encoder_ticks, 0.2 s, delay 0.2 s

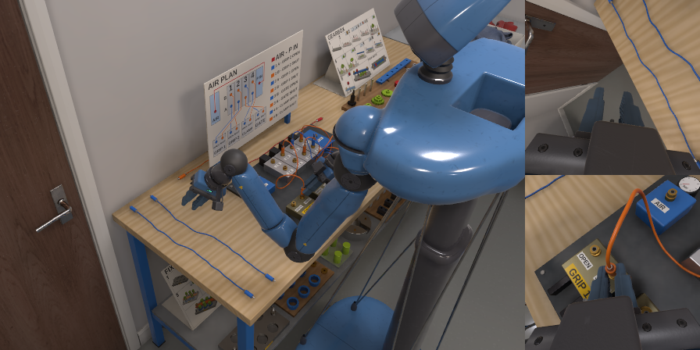R joints -12 -20 131 32 -79 -45, 376 -34 76, 36 61 -70, 86 -50 0, 11. L joints 16 14 132 -9 -109 -70, 514 377 231, 53 31 -79, -56 -57 -60, 24. Torso joints 695. Base. Camera -318 1061 1279, 47 -58 -66, -77 -64 2
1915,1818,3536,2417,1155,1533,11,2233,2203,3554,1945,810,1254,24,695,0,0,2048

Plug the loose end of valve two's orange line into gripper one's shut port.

1915,1815,3524,2417,1165,1526,0,2232,2204,3553,1944,809,1254,24,695,0,0,2048
